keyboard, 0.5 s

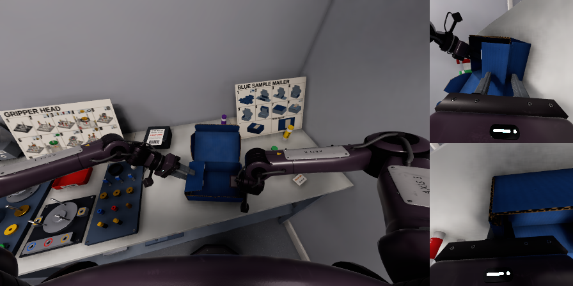R 115 603 295, 1 89 45, -100 0 3, 9. L -109 535 291, 76 65 -3, -65 76 1, 45. Base. Head 0 49. Camera 623, 0 75 66, 100 0 0

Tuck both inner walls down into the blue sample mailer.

R> x9 L> d10 f14 s1 i1 j25 x1
